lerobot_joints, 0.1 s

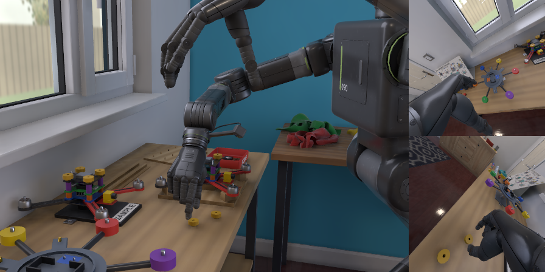R joints 72 21 -89 91 69 -46 1, 457 59 804, 0 0 -100, 34 94 0, 25, tips 15 20 125, 14 77 127, 6 43 74, -10 40 66, -21 39 59. L joints 96 75 -59 108 81 -90 30, 450 386 1136, 0 0 -100, -100 0 0, 96, tips 15 12 123, 21 -106 124, 4 -106 125, -13 -107 122, -28 -104 102. Torso joints 277. Camera 509 978 1194, -8 -97 -23, -100 8 2
{"right_j1.pos": 71.7, "right_j2.pos": 21.1, "right_j3.pos": -89.4, "right_j4.pos": 90.6, "right_j5.pos": 69.3, "right_j6.pos": -46.3, "right_j7.pos": 0.8, "right_grip.pos": 26, "right_thumb_x.pos": 15.2, "right_thumb_y.pos": 20.5, "right_thumb_z.pos": 124.7, "right_index_x.pos": 14.0, "right_index_y.pos": 77.4, "right_index_z.pos": 127.4, "right_middle_x.pos": 6.4, "right_middle_y.pos": 43.1, "right_middle_z.pos": 73.7, "right_ring_x.pos": -10.2, "right_ring_y.pos": 40.2, "right_ring_z.pos": 65.8, "right_little_x.pos": -21.3, "right_little_y.pos": 39.5, "right_little_z.pos": 59.1, "left_j1.pos": 96.0, "left_j2.pos": 74.9, "left_j3.pos": -59.3, "left_j4.pos": 107.6, "left_j5.pos": 81.2, "left_j6.pos": -90.3, "left_j7.pos": 30.4, "left_grip.pos": 100, "left_thumb_x.pos": 15.1, "left_thumb_y.pos": 12.0, "left_thumb_z.pos": 123.1, "left_index_x.pos": 21.1, "left_index_y.pos": -105.7, "left_index_z.pos": 124.2, "left_middle_x.pos": 4.0, "left_middle_y.pos": -106.2, "left_middle_z.pos": 125.3, "left_ring_x.pos": -12.5, "left_ring_y.pos": -106.9, "left_ring_z.pos": 121.6, "left_little_x.pos": -28.1, "left_little_y.pos": -104.4, "left_little_z.pos": 102.2, "t1.pos": 276.9}

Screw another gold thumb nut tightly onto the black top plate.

{"right_j1.pos": 71.6, "right_j2.pos": 21.0, "right_j3.pos": -89.4, "right_j4.pos": 90.5, "right_j5.pos": 69.2, "right_j6.pos": -46.2, "right_j7.pos": 0.8, "right_grip.pos": 25, "right_thumb_x.pos": 15.1, "right_thumb_y.pos": 21.5, "right_thumb_z.pos": 124.7, "right_index_x.pos": 13.8, "right_index_y.pos": 76.8, "right_index_z.pos": 127.4, "right_middle_x.pos": 6.4, "right_middle_y.pos": 43.2, "right_middle_z.pos": 73.7, "right_ring_x.pos": -10.2, "right_ring_y.pos": 40.2, "right_ring_z.pos": 65.7, "right_little_x.pos": -21.5, "right_little_y.pos": 39.6, "right_little_z.pos": 58.2, "left_j1.pos": 96.0, "left_j2.pos": 74.9, "left_j3.pos": -59.3, "left_j4.pos": 107.6, "left_j5.pos": 81.2, "left_j6.pos": -90.3, "left_j7.pos": 30.4, "left_grip.pos": 100, "left_thumb_x.pos": 15.1, "left_thumb_y.pos": 12.0, "left_thumb_z.pos": 123.1, "left_index_x.pos": 21.1, "left_index_y.pos": -105.7, "left_index_z.pos": 124.2, "left_middle_x.pos": 4.0, "left_middle_y.pos": -106.2, "left_middle_z.pos": 125.3, "left_ring_x.pos": -12.5, "left_ring_y.pos": -106.9, "left_ring_z.pos": 121.6, "left_little_x.pos": -28.1, "left_little_y.pos": -104.4, "left_little_z.pos": 102.2, "t1.pos": 276.9}
